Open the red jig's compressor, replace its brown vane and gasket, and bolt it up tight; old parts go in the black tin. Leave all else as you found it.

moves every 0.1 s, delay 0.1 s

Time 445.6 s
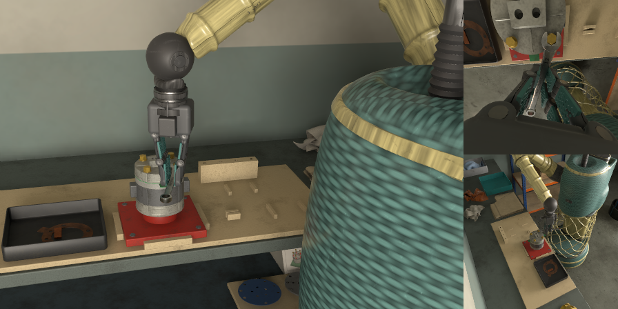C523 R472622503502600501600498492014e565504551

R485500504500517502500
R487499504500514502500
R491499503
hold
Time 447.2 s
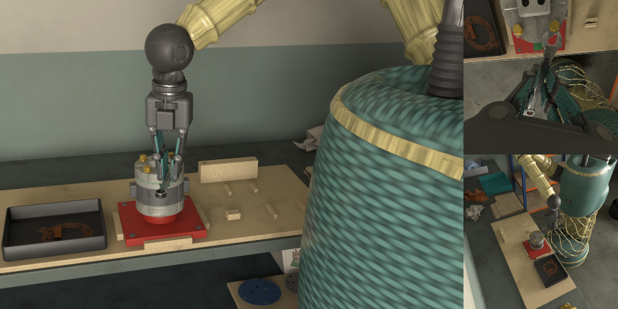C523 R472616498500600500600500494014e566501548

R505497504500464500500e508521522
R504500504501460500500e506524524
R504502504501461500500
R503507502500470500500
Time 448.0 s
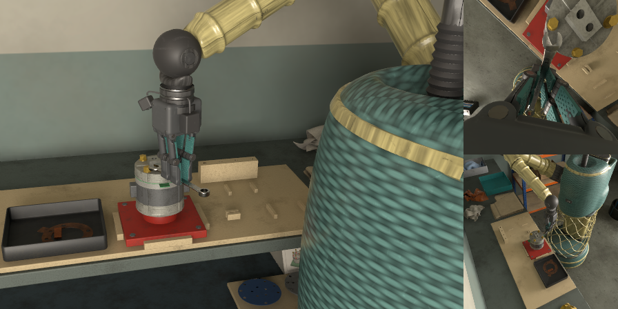C523 R475621501500600500573500568014e569516562

hold
hold
hold
R499500500
R498500502
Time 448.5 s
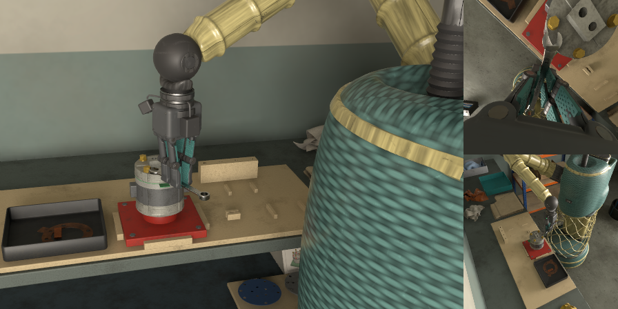C523 R475622501500600500573500568014e568516562

R498500502
R497499502500501500500
R497499502
R497500501
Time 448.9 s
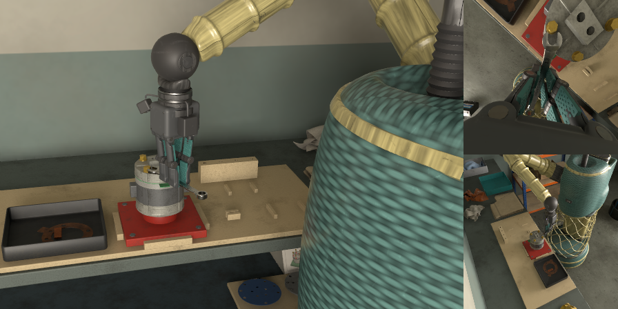C523 R473622502500600500574500567014e568516562

R498500500
R498499499
R497499498500504500500
R495500497500507500500
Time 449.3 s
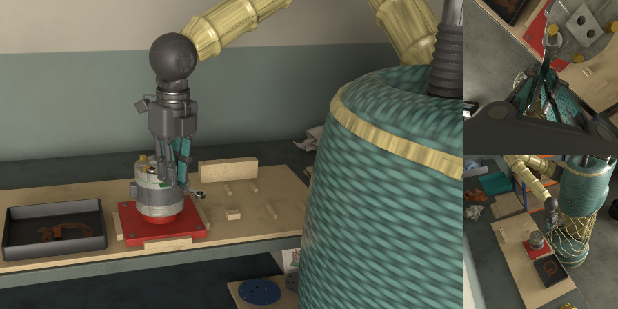C523 R473622502500600500575500567014e567517562

R495500497500508500500
R494499497500508500500
R494500498500507501500
R495500499500506501500
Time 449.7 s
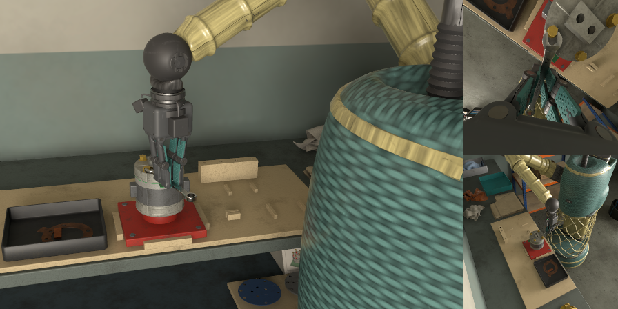C523 R470622501500600500582500557014e565515560

R496500501
R497499503
R497500503
R498500502
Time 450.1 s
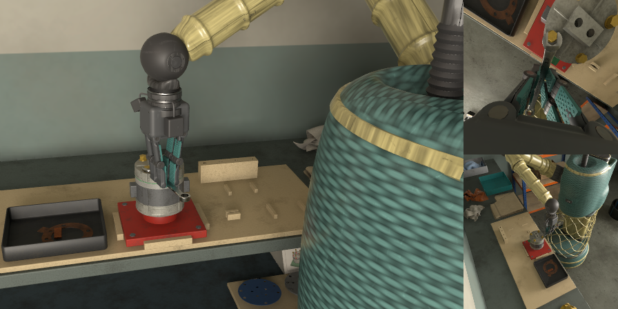C523 R469622501499600500584501554014e564514559

hold
hold
R496499498500508500500
R491499495500517500500
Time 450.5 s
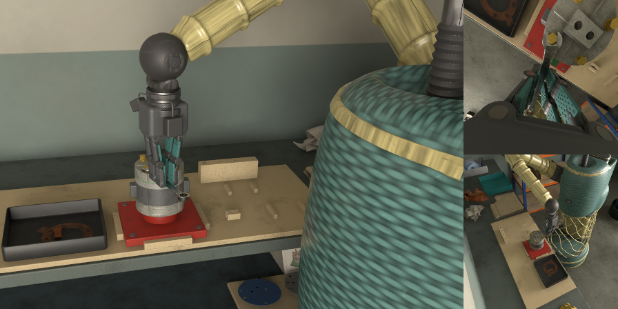C523 R468622502499600500585501553014e563515559

R489499495500520499500
R489500496500519500500
R490500497500518501500
R489500498500518501500
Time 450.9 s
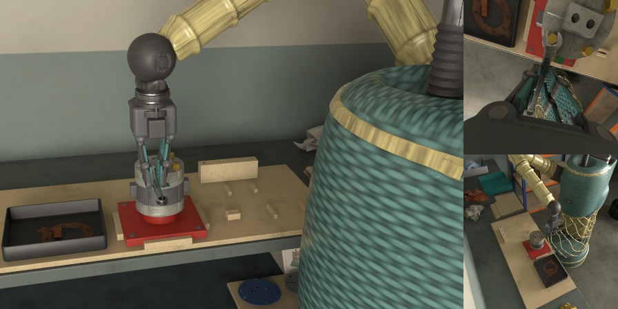C523 R463622499500600500597500526014e558511554

R489500499500519501500
R489500500500519501500e492495491
R488500500500519501500
R488499501500519501500
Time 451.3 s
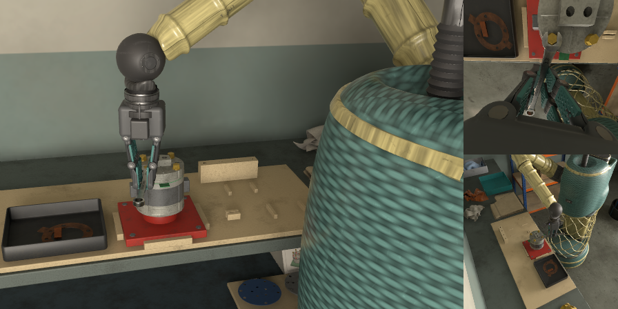C523 R459622499501600501600499498014e554508549

R488499502500520501500
R489499503500519501500
R493499503500512501500
hold
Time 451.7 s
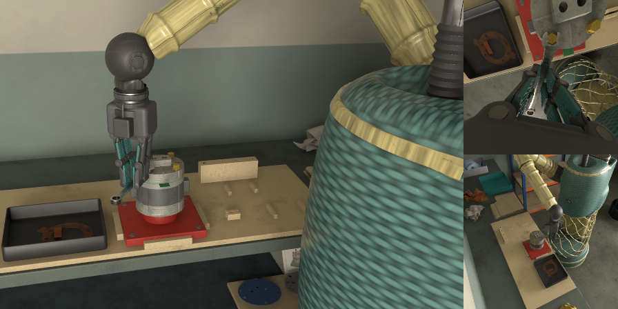C523 R454622499501600500596499472014e550505544

hold
R495500503501509501500
R490500505501517501500
R488500506501521501500
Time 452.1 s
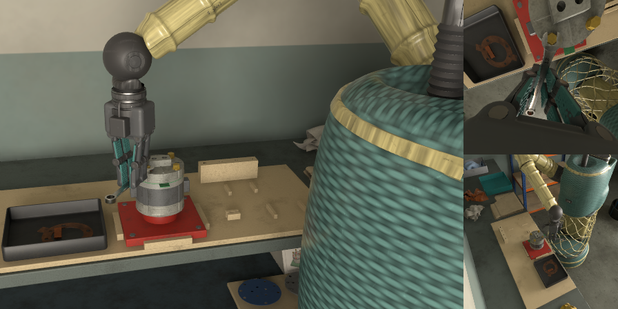C523 R453622500501600500593499464014e549505543

R488499507500521501500
R489500508501521501500
R489500509501521501500
R490500510501521501500
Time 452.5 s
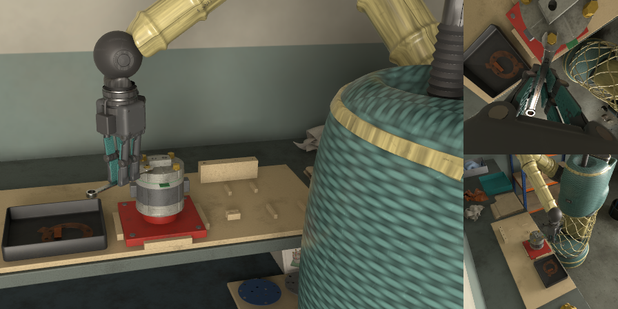C523 R448622502501600500579499439014e546502538

R491500511501521501500
R491500512501522501500
R492500513501522501500
R492500514501522501500
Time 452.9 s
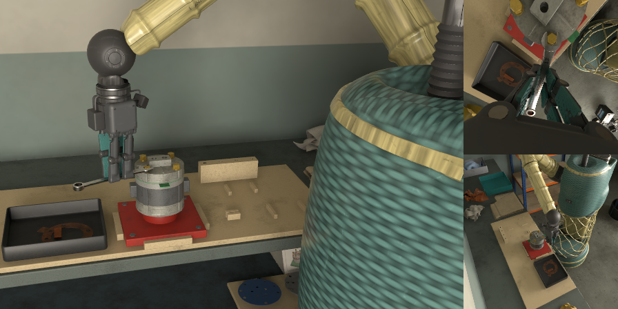C523 R445622505501600499559499419014e544501535

R493500514501522501500
R496500511502515501500
R498500507
hold
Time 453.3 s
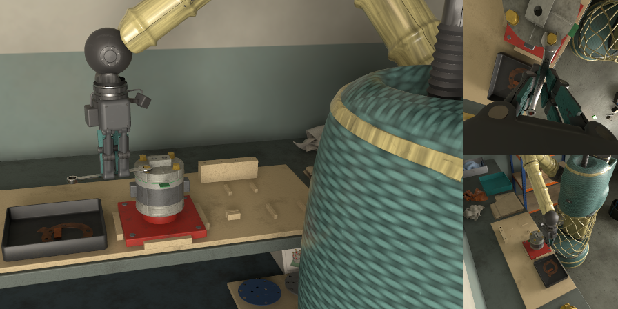C523 R443622508501600499542499409014e543499532

hold
R497500510501511500500e494486476
R496500513501516500500e490480464
R497500511502512500500e493486473
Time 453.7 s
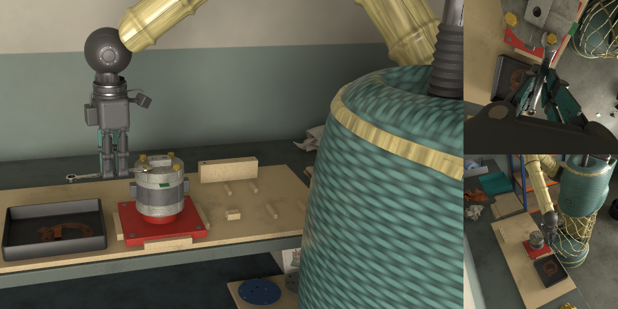C523 R443622509501600498536498407014e542497528

hold
hold
hold
R500500503502498501500
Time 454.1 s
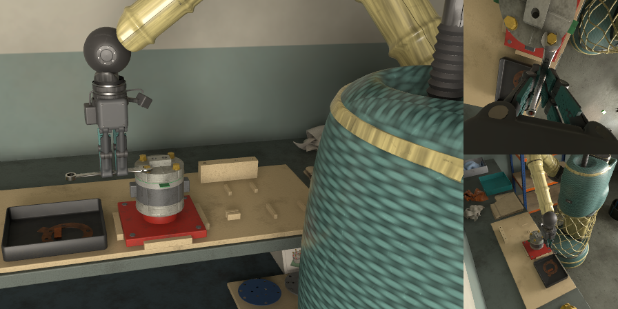C523 R442622510501600498532498405014e540495523

R501500499502493501500
R499500497502493500500
R495500496501496500500
R491499494
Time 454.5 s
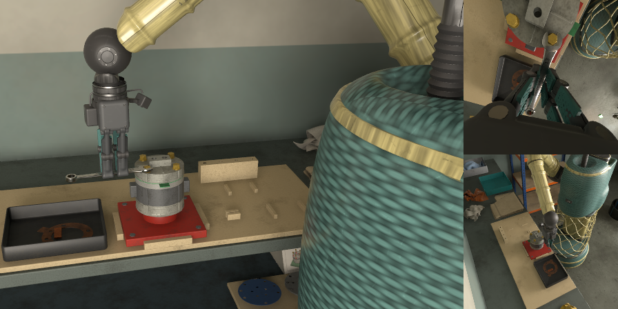C523 R442622509501600500538500407014e540494523

R490498493
R492492495
R495487497500497500500
R500485502500489500500
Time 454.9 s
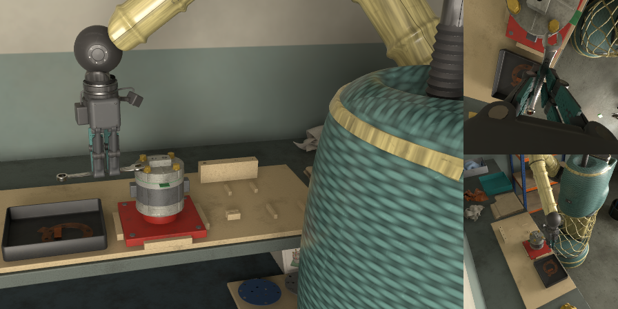C523 R439620506500600500539500408014e538495521

R502487506500478500500
R504493510500465500500
R504498514500455500500
R505499515500450500500
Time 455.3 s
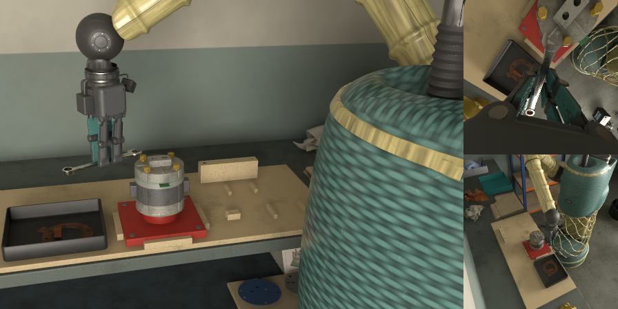C523 R440615509500600501573500431014e542497528

R506499515500449501500
R506499514500449501500
R505500515501449500500
R505501515501449500500
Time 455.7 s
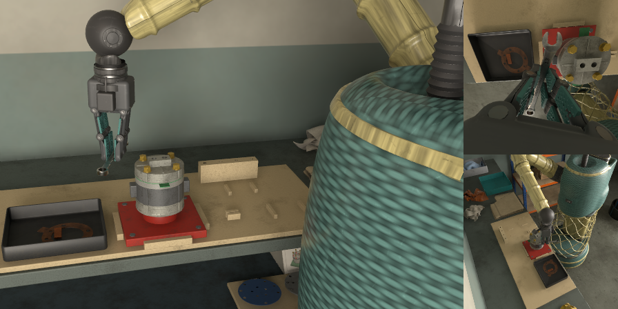C523 R442615516500600500600500502014e549508546

R505500515500449500500
R505499514500450500500
R505500514501450500500
R505500514501449500500
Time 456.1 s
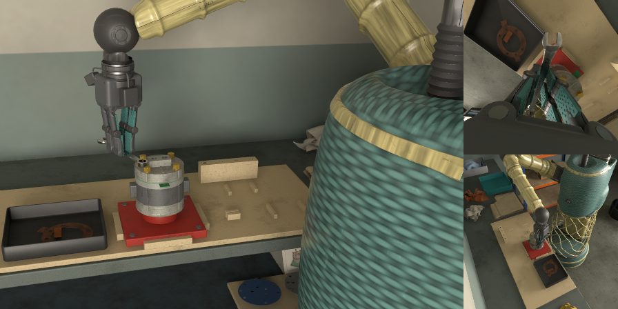C523 R444615523499600500570500572014e554520558

R506500515500449500500
R506500515500449500500
R505500515501449500500
R504500514501450500500
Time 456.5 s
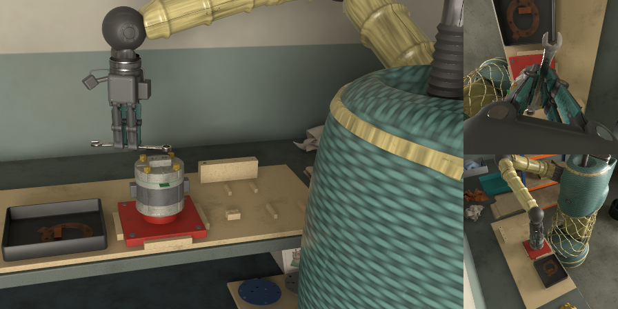C523 R446615530499600500498500600014e558530567

R505500513501451500500
R506500514501452500500
R506500514500452500500
R505500514500452499500
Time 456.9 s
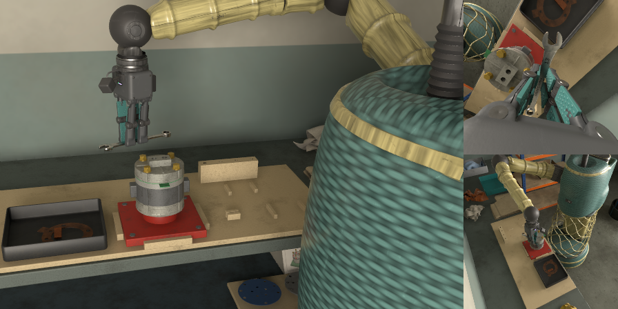C523 R448615536499600500431500572014e562539573

R504500514501451500500
R504499513501451500500
R505499514501452500500
R505500513501452500500
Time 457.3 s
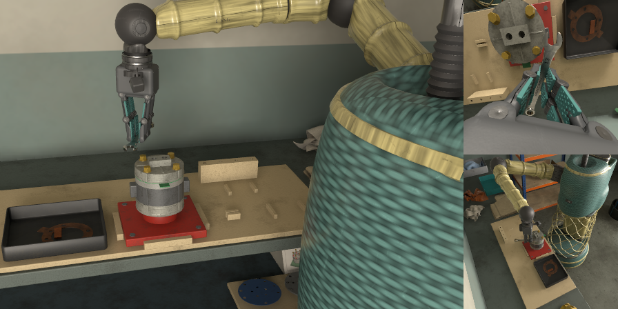C523 R450615542500600499400500506014e566546577

R505501512501451500500
R504503511501457500500e505516507
R504510510500467499500
R503515508500479499500
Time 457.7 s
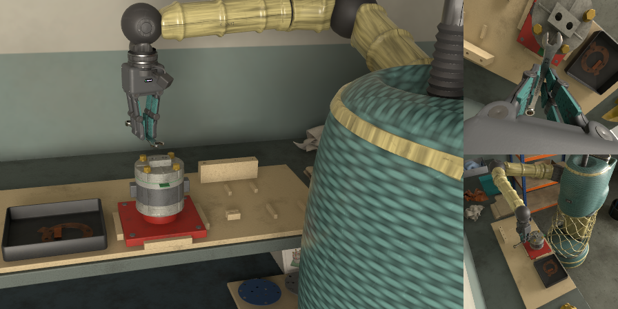C523 R452616548500600500419500442014e569552581

R501515503500491500500
R500509500
R500504499501500500500
hold
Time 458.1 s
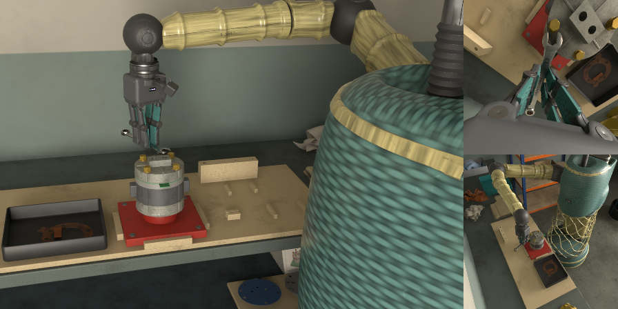C523 R453622549500600499427500432014e569556582

hold
hold
R500499498500499500500
R499499496500497500500
R500499495
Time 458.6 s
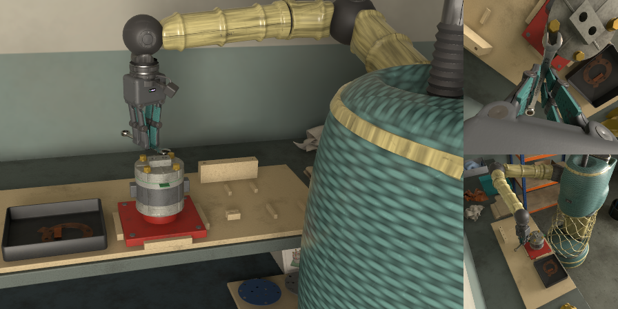C523 R453622549500600500428500431014e569556582

R502499496500499500500
hold
R502499500
R503500501499502500500
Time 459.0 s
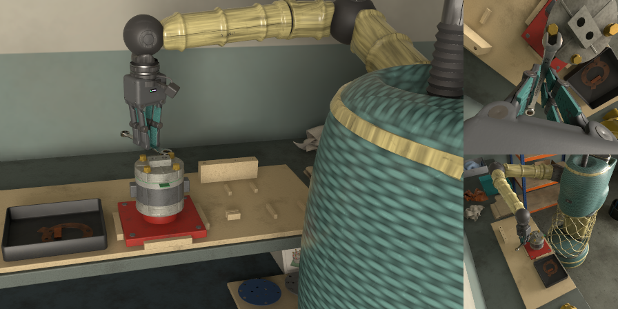C523 R453622548500600500429500430014e569556582

R504499502500505500500
R505499502500507500500
R506500502500508499500
R506500501500507499500
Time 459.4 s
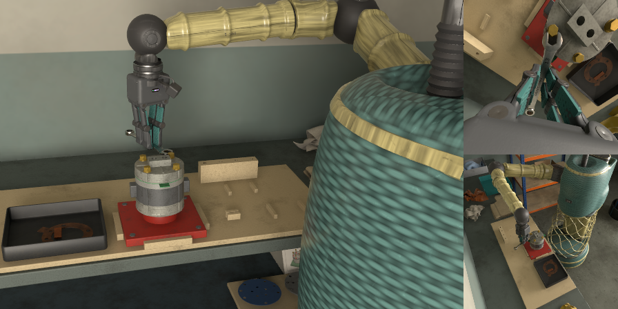C523 R455622549500600500423499436014e571556582

R505500500500506499500
R505499499500505500500
R504499498
R504499497
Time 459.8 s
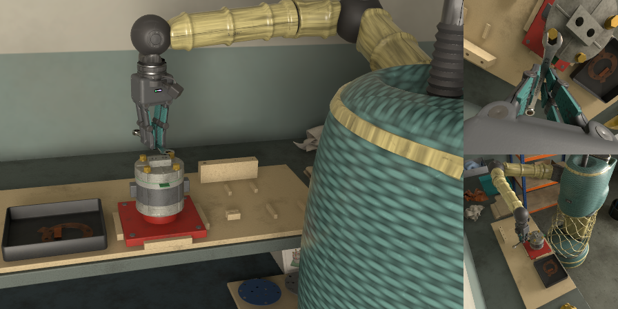C523 R457622549500600499418500443014e573555583

R503499497
R502499497
hold
hold
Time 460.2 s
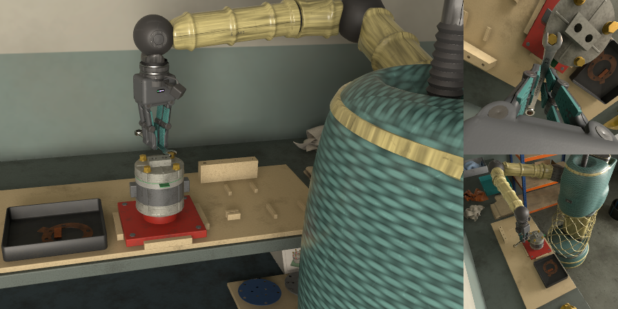C523 R458622548500600500418500443014e574555583

R504500502500508499500
R508500504500516500500
R510500504500519500500
R510499504500519500500
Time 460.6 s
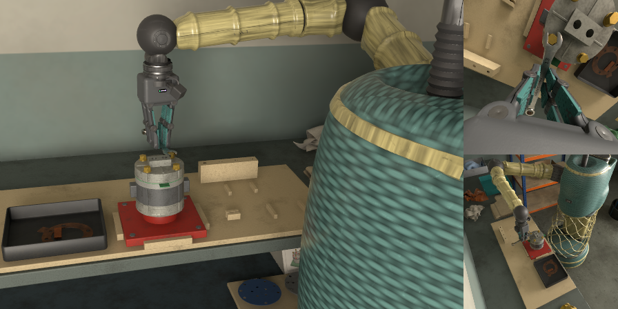C523 R460622550500600500410500457014e576554583

R510499503500518499500
R511499502500518499500
R511500501499519499500e511499501
R511500500499519499500e511502502
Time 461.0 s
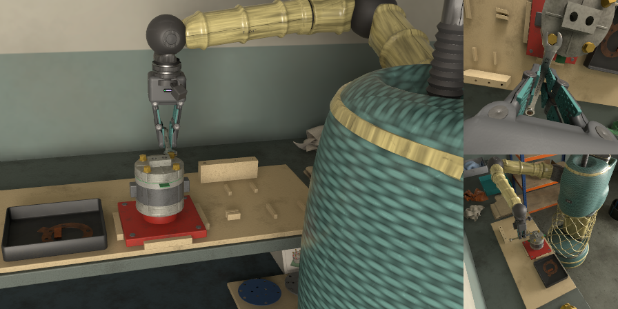C523 R465622551500600500401500484014e581552584

R512499499500519499500e511499501
R512499498500519499500e511495500
R512500497499519499500
R510500497499517499500
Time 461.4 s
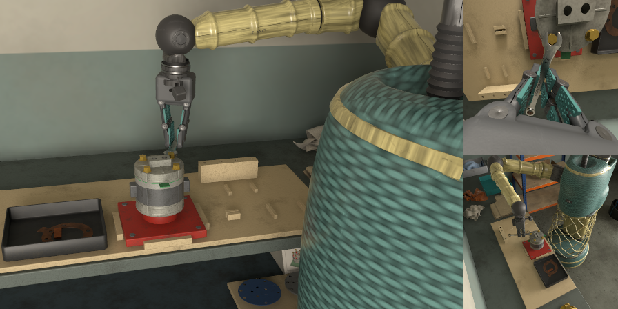C523 R470622552500600500401500513014e586552584

R507500497499511499500
hold
hold
hold
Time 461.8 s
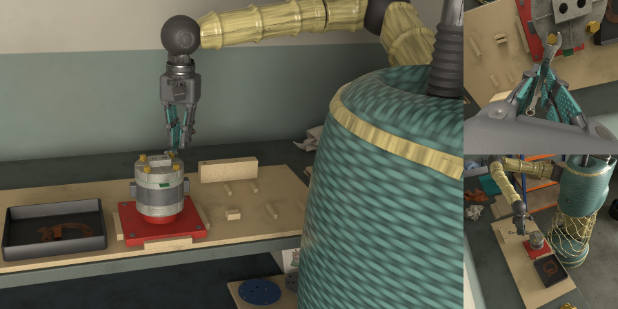C523 R472622551500600500403500525014e588551584

R506499497500509499500
R510499495500517499500
R512500493499520500500
R512499492499520499500
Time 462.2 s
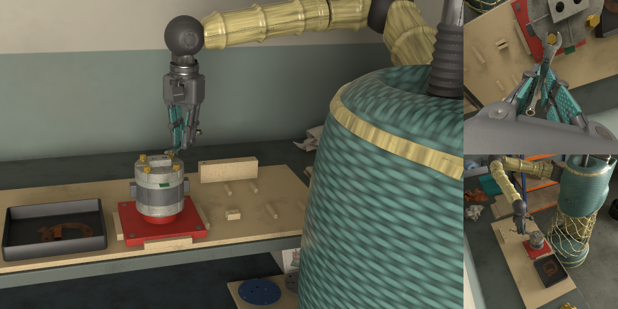C523 R474622551499600500409499540014e590550584

R511499491499520499500
R511500490498520499500
R510500490498520499500
R510499489498520499500
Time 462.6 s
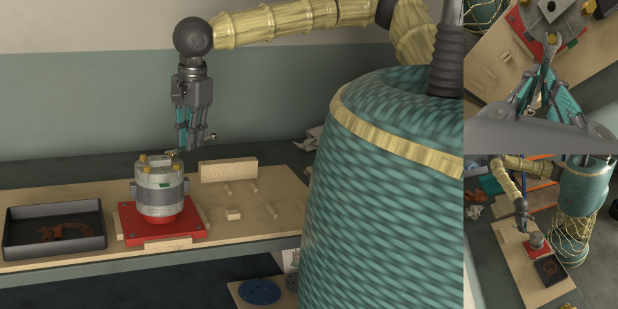C523 R479622548499600501424499565014e594547583

R510499487498521499500
R509499486498521499500e504498499
R508499486498521499500
R507499486498520499500
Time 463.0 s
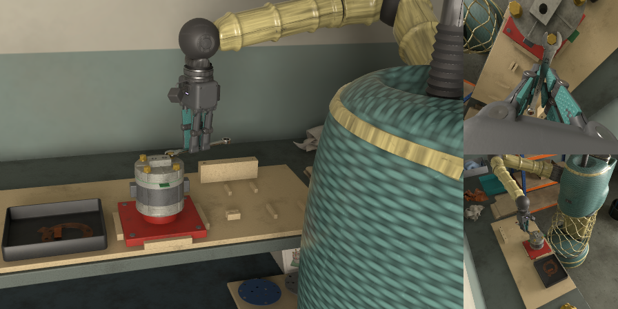C523 R482622545499600501445498583014e596545583

R505499489498513499500
hold
hold
R503499490498509499500
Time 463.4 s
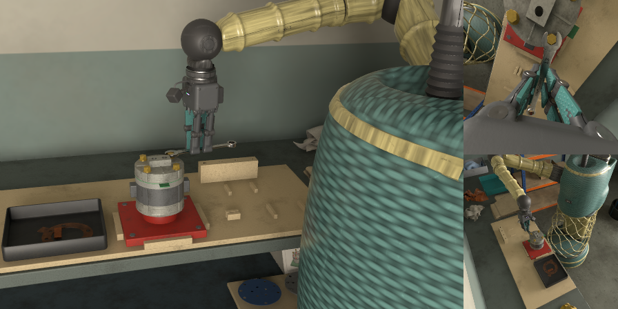C523 R483622543499600501455498589014e597544582

R504499487498515499500
R504499486498516500500
R503499486498515500500
R502499488497511499500
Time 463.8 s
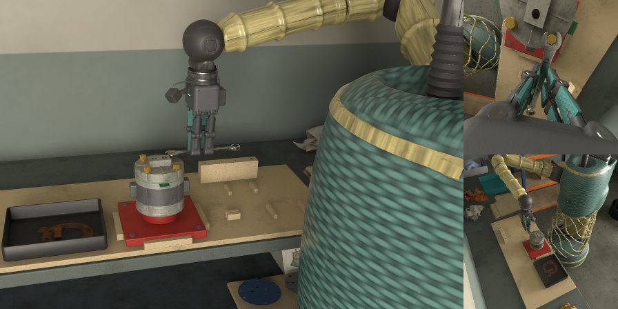C523 R484622541499600502470498595014e597542581

hold
hold
R500499496498498500500
R500499501498492500500
